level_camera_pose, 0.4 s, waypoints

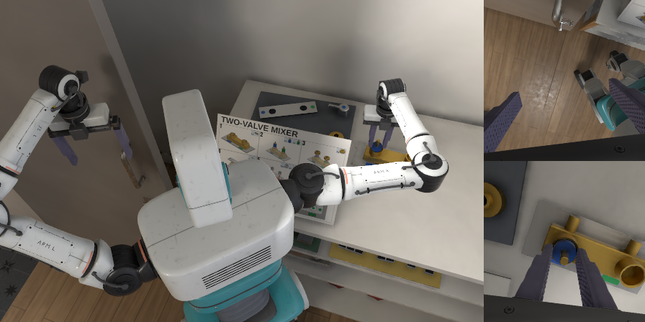R 364 1253 941, 0 100 0, 99 0 -17, 34. L -426 893 671, 0 100 1, 100 0 9, 128. Base. Camera 1337, -6 81 58, 100 8 0
R591813485500600500599500483034 L394723418500600501600500509128 B500500500

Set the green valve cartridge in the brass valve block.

R586803485 L394723418500600500599500511128 B499500500
